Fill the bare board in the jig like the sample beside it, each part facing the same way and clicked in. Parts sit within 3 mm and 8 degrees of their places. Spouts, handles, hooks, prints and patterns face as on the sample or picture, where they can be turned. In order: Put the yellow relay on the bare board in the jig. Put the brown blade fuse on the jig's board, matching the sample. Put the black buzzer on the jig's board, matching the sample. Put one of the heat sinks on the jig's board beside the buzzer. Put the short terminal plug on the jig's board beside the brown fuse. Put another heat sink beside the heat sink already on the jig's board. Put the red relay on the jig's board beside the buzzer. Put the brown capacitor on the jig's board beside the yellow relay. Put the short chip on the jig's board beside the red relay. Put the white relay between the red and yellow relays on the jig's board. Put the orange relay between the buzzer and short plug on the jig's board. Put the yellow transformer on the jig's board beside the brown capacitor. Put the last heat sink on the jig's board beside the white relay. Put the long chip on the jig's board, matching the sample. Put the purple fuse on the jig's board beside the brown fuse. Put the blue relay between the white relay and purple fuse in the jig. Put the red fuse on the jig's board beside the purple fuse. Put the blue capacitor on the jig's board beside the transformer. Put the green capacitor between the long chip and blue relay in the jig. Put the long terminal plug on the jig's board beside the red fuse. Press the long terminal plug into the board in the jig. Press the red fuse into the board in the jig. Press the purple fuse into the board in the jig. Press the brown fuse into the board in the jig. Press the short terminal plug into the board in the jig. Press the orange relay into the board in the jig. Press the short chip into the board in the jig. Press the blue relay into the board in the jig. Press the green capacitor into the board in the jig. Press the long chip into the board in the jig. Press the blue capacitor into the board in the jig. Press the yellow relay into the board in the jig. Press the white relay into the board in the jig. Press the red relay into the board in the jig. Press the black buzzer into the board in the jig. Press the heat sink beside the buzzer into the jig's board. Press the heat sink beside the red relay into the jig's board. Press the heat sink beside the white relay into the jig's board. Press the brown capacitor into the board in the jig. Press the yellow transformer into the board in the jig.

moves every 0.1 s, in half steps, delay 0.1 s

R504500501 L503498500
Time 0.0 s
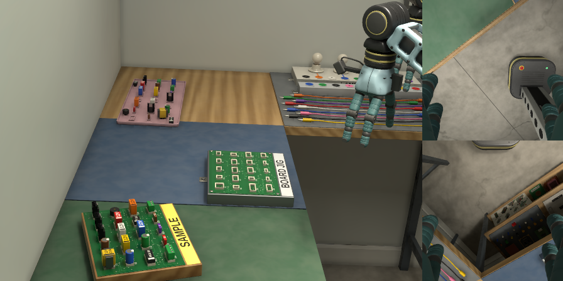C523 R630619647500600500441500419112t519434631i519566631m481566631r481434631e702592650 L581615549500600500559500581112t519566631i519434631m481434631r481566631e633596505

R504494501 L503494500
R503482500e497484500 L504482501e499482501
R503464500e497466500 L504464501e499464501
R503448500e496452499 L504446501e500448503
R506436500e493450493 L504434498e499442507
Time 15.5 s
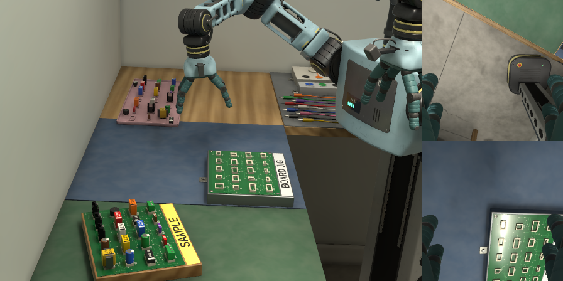C523 R495643657510599512599489506112t519434631i519566631m481566631r481434631e533584713 L585594522500600500456500590112t519566631i519434631m481434631r481566631e648575547

R458486611555510520500e499504501
R469484586543510515500e499504501
R480486560530508512500e499502499
R490490534519504506500e500500497
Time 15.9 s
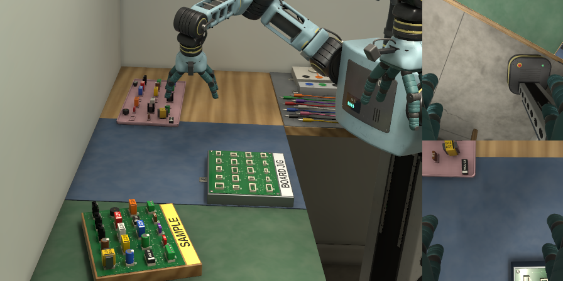C523 R488641673502593538600498498112t519434631i519566631m481566631r481434631e532585714 L585594522500600500456500590112t519566631i519434631m481434631r481566631e648575547

R498494517e498500496
hold
R500498503501500501500
R501500501
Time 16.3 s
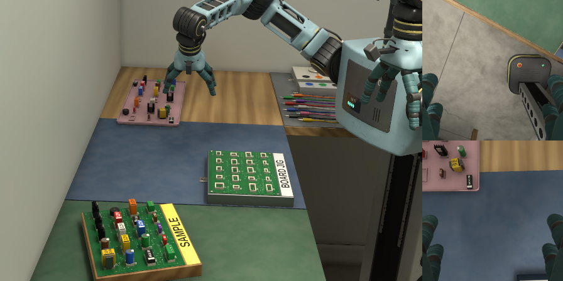C523 R488640675501591542600500498112t519434631i519566631m481566631r481434631e532585714 L585594522500600500456500590112t519566631i519434631m481434631r481566631e648575547

hold
Rt500503500i500497500m500497500r500503500
R498502517t500512500i500488500m500488500r500512500
R491506536t500512500i500488500m500488500
R481514567t500511500i500489500m500489500r500511500
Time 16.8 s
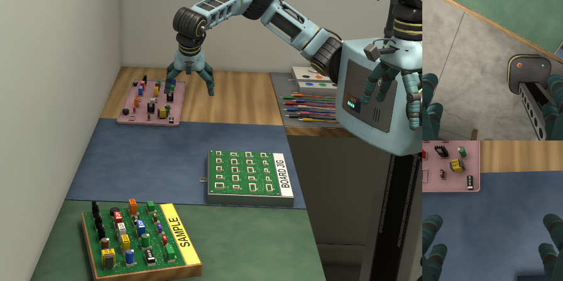C523 R487640676501591542600500498101t519442632i519559632m481559632r481441632e532585715 L585594522500600500456500590112t519566631i519434631m481434631r481566631e648575547

R471522596t500511500i500489500m500489500r500511500
R465526617t500511500i500489500m500489500r500511500e504538575
R463528626t500511500i500489500m500489500r500511500e507544578
R463530629t500511500i500489500m500489500r500511500e510550575
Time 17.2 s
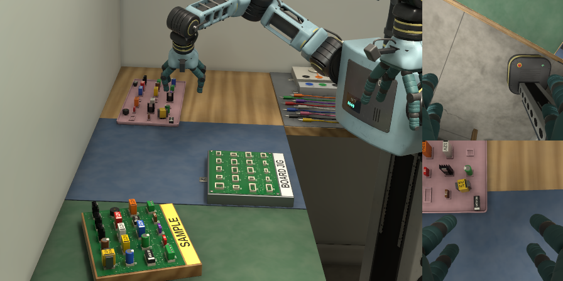C523 R481645695501591541600500498071t519458631i519544632m481544632r481455632e534591728 L585594522500600500456500590112t519566631i519434631m481434631r481566631e648575547

R463530629t500511500i500489500m500489500r500511500e511552567
R463530629t500512500i500489500m500489500r500511500e512552560
R463528629t500512500i500489500m500489500r500511500e512554555
R463528629t500513499i500488499m500488499r500512499e512550546
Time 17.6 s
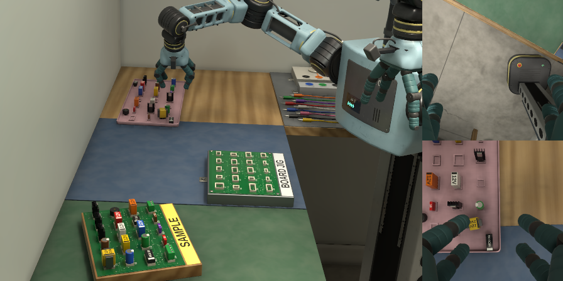C523 R474650717501591541600499498044t519472632i519532632m481532632r481468632e536600740 L585594523500600500456500590112t519566631i519434631m481434631r481566631e648575547

R463530629t500506499i500487499m500487499r500513499e511548538
R463530629t500505500i500494500m500494500r500506500
R463528629i500495500m500495500r500505500
R463528629t500502499i500496499m500496499r500504499
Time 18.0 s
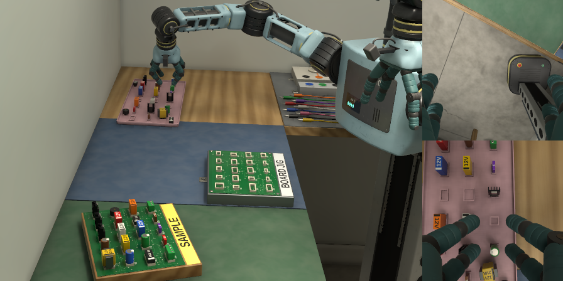C523 R467655739502591541600499498025t519480631i519522631m481522631r481478631e538607745 L585594523500600500456500590112t519566631i519434631m481434631r481566631e648575547

R464528627t500509497i500485495m500485495r500515495
R462526623t500503499i500496499m500496499r500504499e490526493
R465526617t500507498i500490497m500490497r500510497e482526484
R473520594t500496501i500506502m500506502r500494502
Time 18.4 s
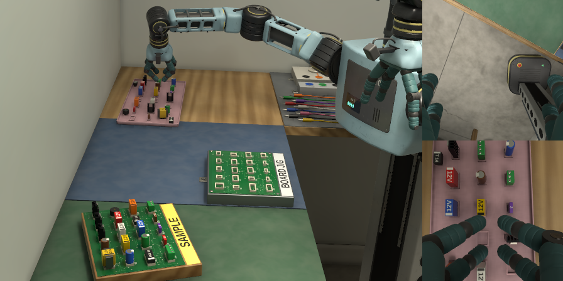C523 R460660761502591541600499497011t519486629i519513629m481513629r481487629e536611745 L585593523500600500456500590112t519566631i519434631m481434631r481566631e648575547

R481514567t500495502r500494502
R489506539
hold
hold
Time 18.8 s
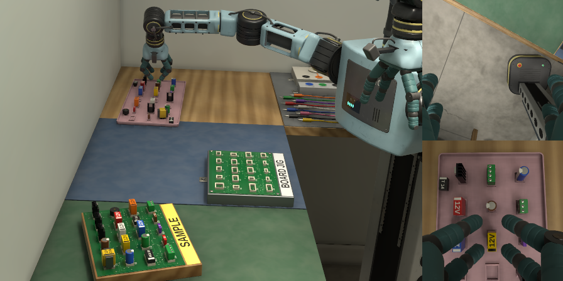C523 R458662770502591541600499498021t519481631i519518631m481518631r481482631e533613742 L585593523500600500456500590112t519566631i519434631m481434631r481566631e648575547

hold
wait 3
R506498500
hold
hold
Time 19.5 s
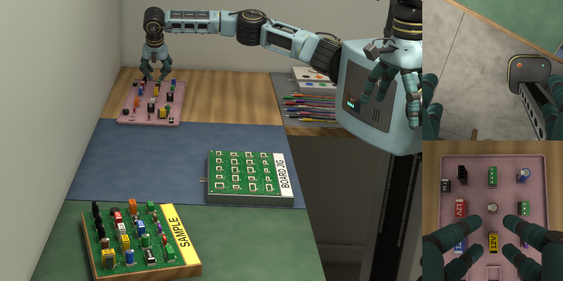C523 R458662770501591542600500498021t519481631i519518631m481519631r481482631e534613742 L585594523500600500456500590112t519566631i519434631m481434631r481566631e648575547

hold
hold
R501512499
R501528499
R503542500
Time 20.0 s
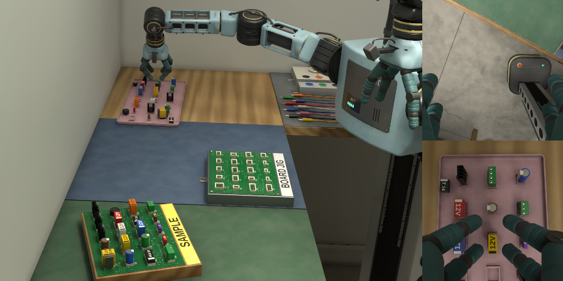C523 R458663770501591542600500498021t519481631i519519631m481519631r481482631e534613742 L585593523500600500456500590112t519566631i519434631m481434631r481566631e648575547

R503546500
R503540500
R504528498
R504514498
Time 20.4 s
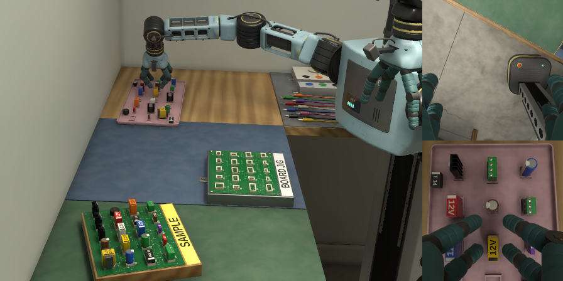C523 R458671770501591542600500498021t519481631i519519631m481519631r481482631e534616743 L585593523500600500456500590112t519566631i519434631m481434631r481566631e648575547

hold
R503500500
hold
hold
Rt500505500i500496501m500496501r500504501
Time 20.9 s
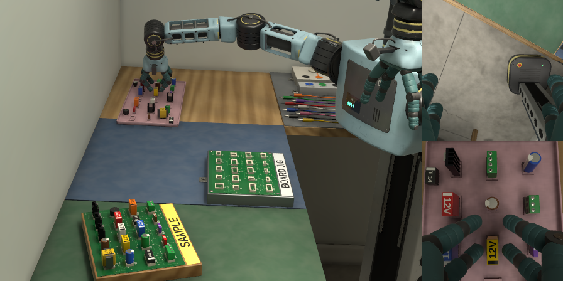C523 R458673770501591542600500498021t519481631i519519631m481519631r481482631e534616743 L585593523500600500456500590112t519566631i519434631m481434631r481566631e648575547

hold
Rt500505500i500495500m500496500r500505500
Rt500505500i500494500m500494500r500506500
Rt500505500i500494500m500494500r500506500
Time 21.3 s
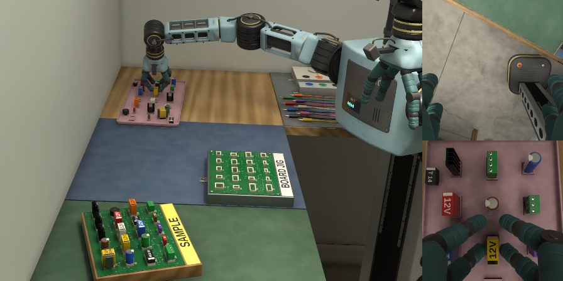C523 R458673770501591542600500498010t519487631i519513631m481514631r481486631e534616743 L585593523500600500456500590112t519566631i519434631m481434631r481566631e648575547

Rt500505500i500495500m500499500r500501500
Rt500505500i500494500
Rt500505500i500494500
Rt500502498i500496498m500492497r500508497
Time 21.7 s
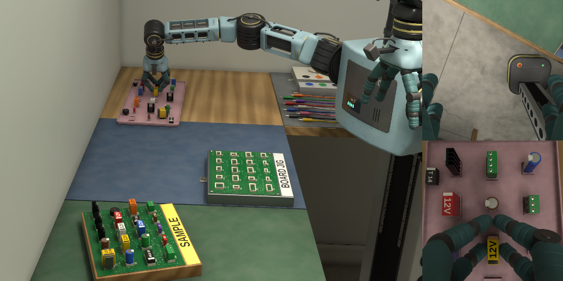C523 R458673770501591542600500498000t519493632i519507632m481514632r481487632e534616743 L585594523500600500456500590112t519566631i519434631m481434631r481566631e648575547

Rt500507495i500488493m500483493r500517493
R503494500t500501498i500497497m500492497r500508497
R503478500m500493498r500507498
R505460494t500501500i500498499
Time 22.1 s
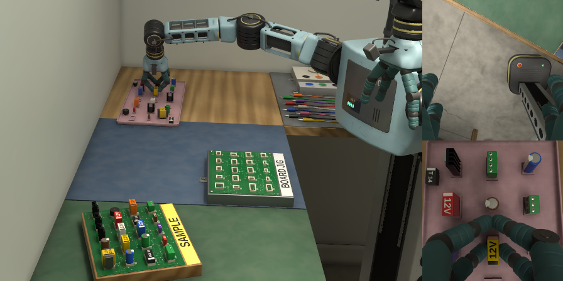C523 R458672770501591542600500498000t519493630i519507630m481513631r481488632e534616743 L585593523500600500456500590112t519566631i519434631m481434631r481566631e648575547

R516444465
R527436432
R537446404
R545462386
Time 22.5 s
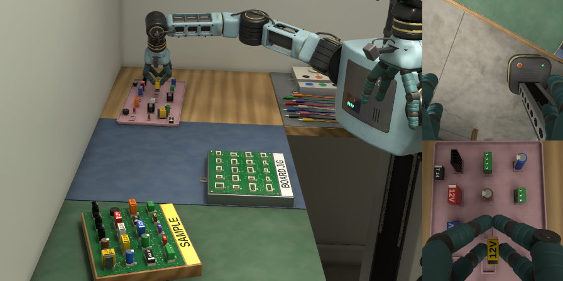C523 R461662761501591542600500498000t519493630i519507630m481513632r481488632e537613746 L585593523500600500456500590112t519566631i519434631m481434631r481566631e648575547

R548480378
R550490375
R552496373e497490494
R552498373499500499500e491486486
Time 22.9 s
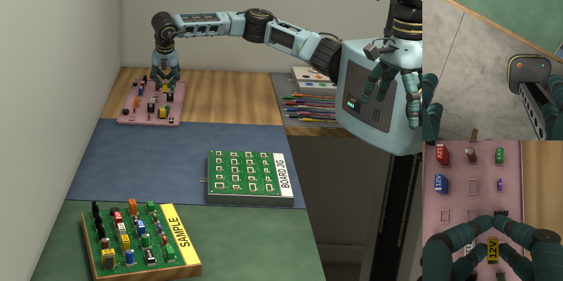C523 R469660739500591542600501498000t519493630i519507630m481513632r481488632e539612748 L585594523500600500456500590112t519566631i519434631m481434631r481566631e647575547

R552500373e486482479
R552500373
R550500372499500499500
R549500374
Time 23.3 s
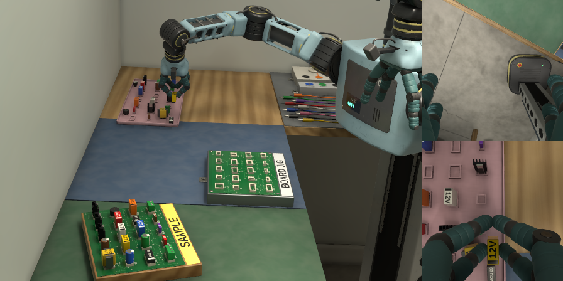C523 R477660718500591543600501498000t519493630i519507630m481513632r481488632e536609744 L585594523500600500456500590112t519566631i519434631m481434631r481566631e648575547

R550500372
R552500373
R552500373
R552500373499500499500e467480426
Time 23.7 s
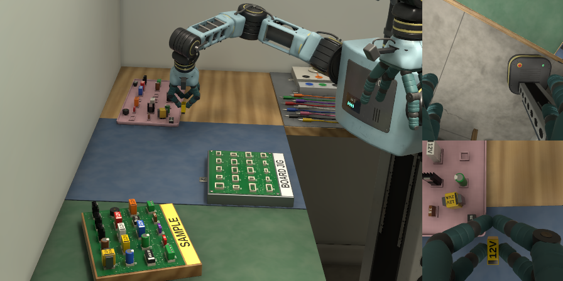C523 R485660699500590543600501499000t519493630i519507630m481513632r481488632e532607737 L585594523500600500456500590112t519566631i519434631m481434631r481566631e648575547

R550502372e468478416
R550500372e471480411
R550500372e476476402
R550500375e483472397
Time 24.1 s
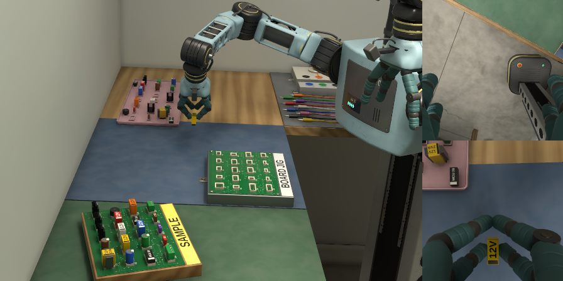C523 R494660674500590543600501499000t519493630i519507630m481513632r481488632e525602720 L585594522500600500456500590112t519566631i519434631m481434631r481566631e648575547

R550500375e490476393
R550500375499498499500
R552502373
R550502372
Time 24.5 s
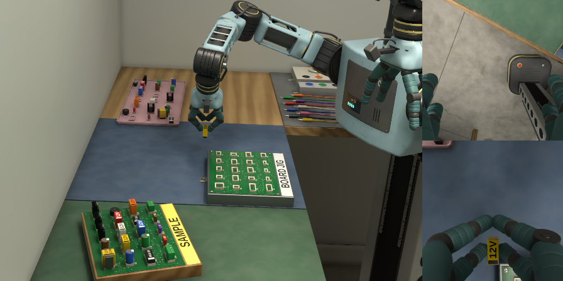C523 R501659655500590543600501499000t519493630i519507630m481513632r481488632e524599706 L585594522500600500456500590112t519566631i519434631m481434631r481566631e648575547

R552502373e518492380
R550502375e528494379
R550502375e535504377
R550502375
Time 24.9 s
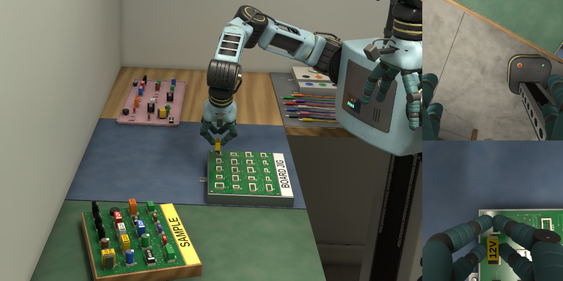C523 R510660630500590543600500500000t519493630i519507630m481513632r481488632e528599681 L585594522500600500456500590112t519566631i519434631m481434631r481566631e648575547

R548504378
R547504388
R538502412
R526502440
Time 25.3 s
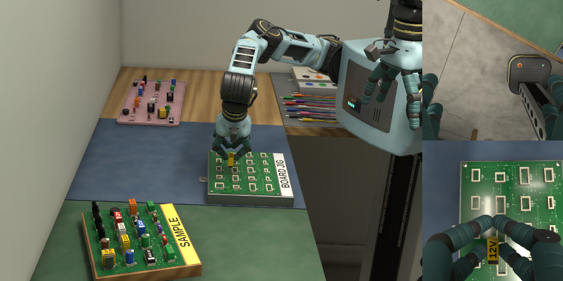C523 R518660611500590543600500500000t519493630i519507630m481513632r481488632e537604661 L585594522500600500456500590112t519566631i519434631m481434631r481566631e648575547

R516502468
hold
hold
hold
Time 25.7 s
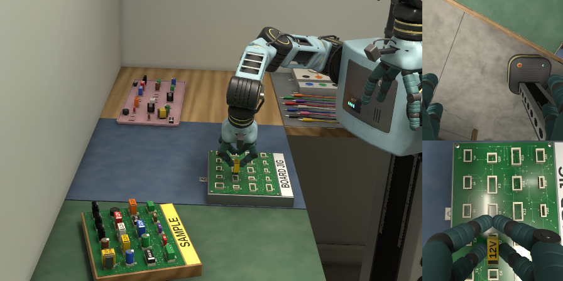C523 R519660606500590543600500500000t519493630i519507630m481513632r481488632e540606657 L585594522500600500456500590112t519566631i519434631m481434631r481566631e648574547

hold
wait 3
R500498506
hold
hold
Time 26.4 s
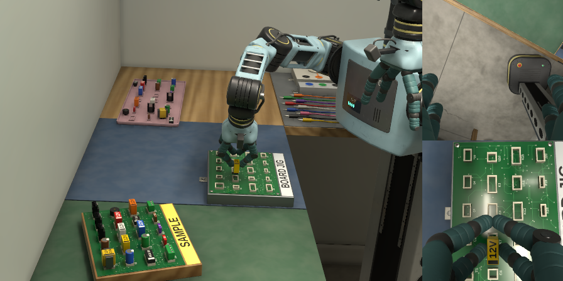C523 R519660606500591542600500500000t519493630i519507630m481513632r481488632e540606657 L585594522500600500456500590112t519566631i519434631m481434631r481566631e648575547

hold
R500510506
R502520507497500500500
R502524507
R500520506
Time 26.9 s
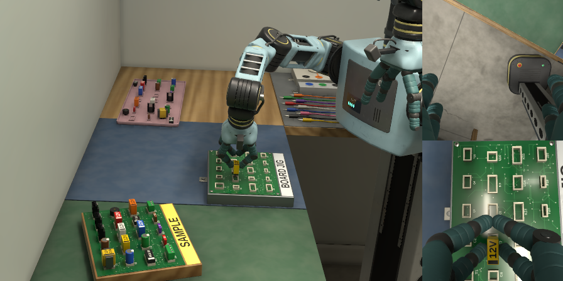C523 R519662607500591542600500500000t519493630i519507630m481513632r481488632e539606658 L585594522500600500456500590112t519566631i519434631m481434631r481566631e648575547

R502514504
R503510503
R503506503
R502506504
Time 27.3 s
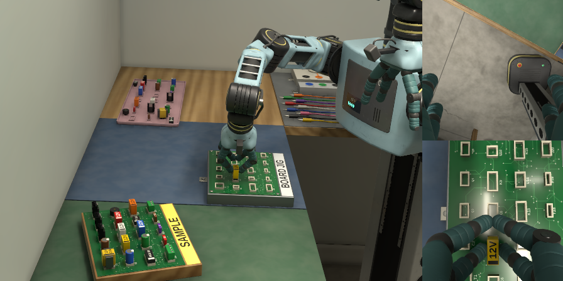C523 R519665607500591541600500500000t519493630i519507630m481513632r481488632e538607658 L585594522500600500456500590112t519566631i519434631m481434631r481566631e648575547

hold
hold
hold
Rt500499500i500500499m500496498r500504498
Rt500494501i500506501m500500499r500499499
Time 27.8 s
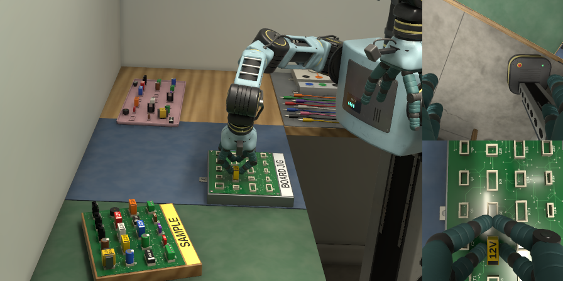C523 R519665607500591541600500500000t519493630i519507630m481513632r481488632e538607658 L585594522500600500456500590112t519566631i519434631m481434631r481566631e648575547

Rt500491501i500509501m500503499r500496499
Ri500508501m500504500r500496500
hold
Rt500498500
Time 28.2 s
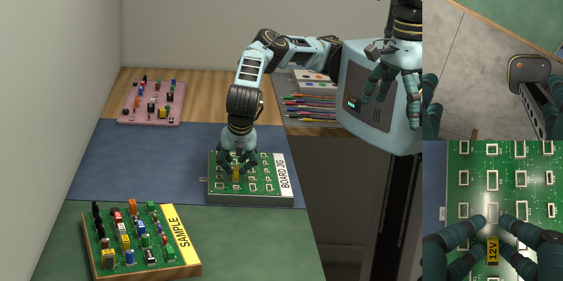C523 R519666607500591541600500500015t519484631i519516631m481517631r481484631e538607658 L585594522500600500456500590112t519566631i519434631m481434631r481566631e648575547

hold
Ri500501500
hold
R500494503
R500478503
R498462509
R479458543
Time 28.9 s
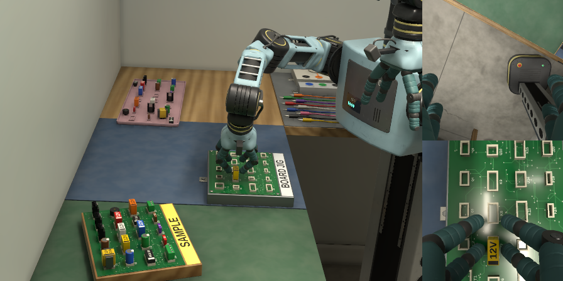C523 R519664607500591542600500500017t519483631i519517631m481517631r481484631e538606659 L585594522500600500456500590112t519566631i519434631m481434631r481566631e648575547

R458466581503500500500
R438476611
R431486624
R430492626503500500500
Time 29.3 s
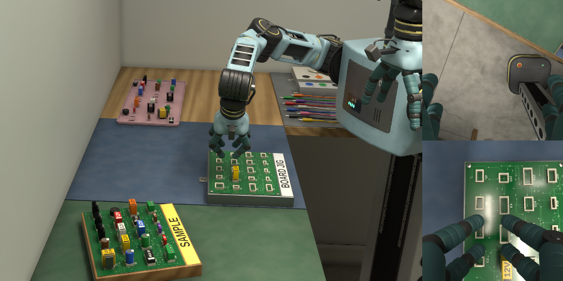C523 R511658620500591542600500500017t519483631i519517631m481517631r481484631e531600673 L585594522500600500456500590112t519566631i519434631m481434631r481566631e648574547

R431498627
R431498627506502500500e478488594
R430500629
R429498627
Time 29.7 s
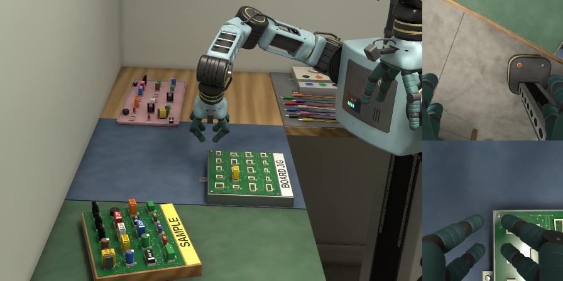C523 R499658642500590544600500499017t519483631i519517631m481517631r481484631e526598691 L585594522500600500456500590112t519566631i519434631m481434631r481566631e648575547

R429500627503500500500
R429500627506500500500
R430500626
R430498626
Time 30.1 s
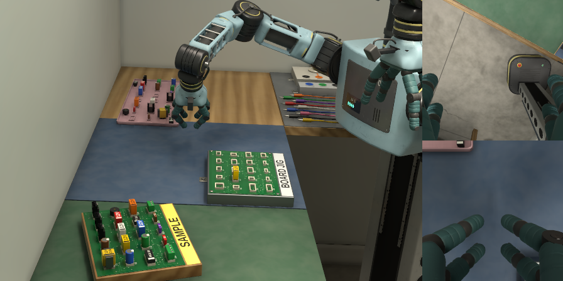C523 R486658663501589545600500499017t519483631i519517631m481517631r481484631e525599706 L585594522500600500456500590112t519566631i519434631m481434631r481566631e648575547

R430498626504502501500
R429500627
R429502627504500501500e504508542
R430508626504500501500
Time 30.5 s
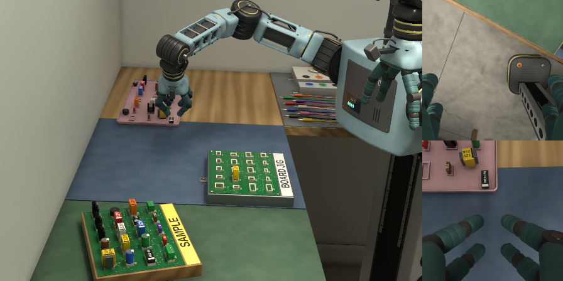C523 R474658684501589546600500498017t519483631i519517631m481517631r481484631e525601716 L585594522500600500456500590112t519566631i519434631m481434631r481566631e648575547

R431514624504500501500
R434526619504500501500
R441534608504500501500
R455534584
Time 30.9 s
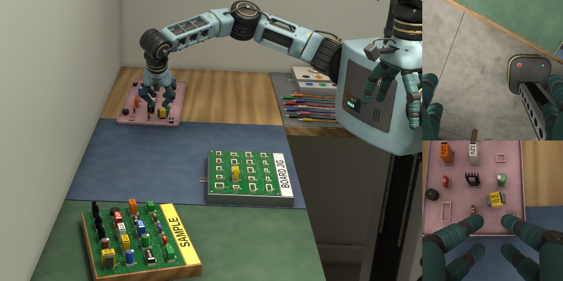C523 R462661705502588548600499498017t519483631i519517631m481517631r481483631e525604720 L585594523500600500456500590112t519566631i519434631m481434631r481566631e648575547

R470528559e492532503
R484516532503500503500
hold
hold
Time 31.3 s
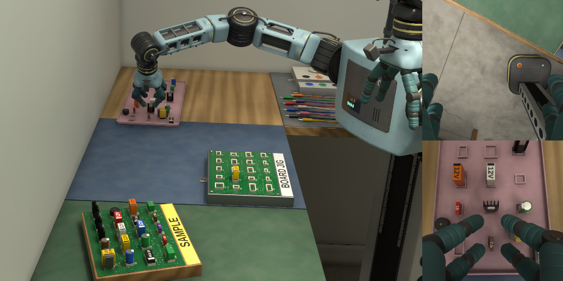C523 R457666715502587549600499497017t519483631i519517631m481517631r481483631e524608721 L585594523500600500456500590112t519566631i519434631m481434631r481566631e648575547

hold
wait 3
R501498499
hold
hold
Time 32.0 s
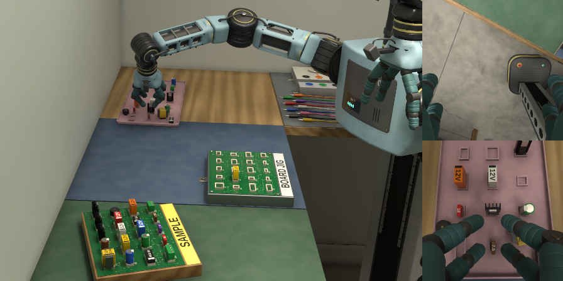C523 R456666715501587549600500498017t519483631i519517631m481517631r481483631e524608721 L585594523500600500456500590112t519566631i519434631m481434631r481566631e648575547

hold
R506510500500504500500t500501499i500499499m500498499r500502499
R507522501500506500500t500505499i500493498m500493498r500507498
R506534500500506500500t500501500i500499500m500499500r500501500
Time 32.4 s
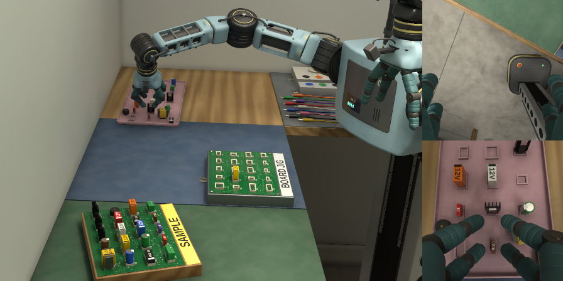C523 R457667715502587549600500496014t519485631i519515630m481515631r481486631e524609721 L585594523500600500456500590112t519566631i519434631m481434631r481566631e648575547

R504538501t500504499i500493498m500493498r500507498
R501532501t500499501i500502501m500501501r500498501
R501524501i500502501
Rm500503501
